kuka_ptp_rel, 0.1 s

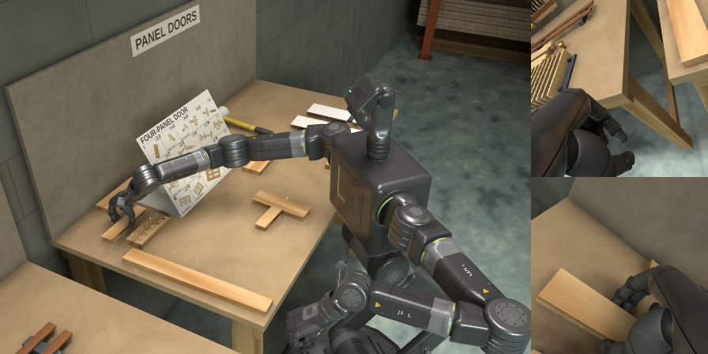R joints 82 26 -73 45 40 -75 67, 705 -334 17, 0 0 -100, 71 -70 0, 35, tips 15 20 125, 24 71 126, 7 71 126, -10 40 66, -22 39 59. L joints 98 96 -95 138 73 -56 26, 345 315 69, 0 0 -100, -94 35 0, 4, tips 15 -33 125, 16 -60 126, 7 -44 74, -10 -40 66, -22 -39 59. Torso joints 270. Base. Camera 692 1048 1100, -27 -78 -57, -95 31 1

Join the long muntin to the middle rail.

R: GRIP(18.5)
R: SET_thumb({thumb_x 1.0, thumb_y 12.8, thumb_z -4.9})
R: SET_index({index_x -1.0, index_y -5.9, index_z -2.0})
R: SET_middle({middle_x 0.1, middle_y -6.0, middle_z -2.9})
R: SET_ring({ring_x 0.0, ring_y 0.0, ring_z -1.0})
R: SET_little({little_x 0.0, little_y 0.0, little_z -2.0})
L: GRIP(3.9)
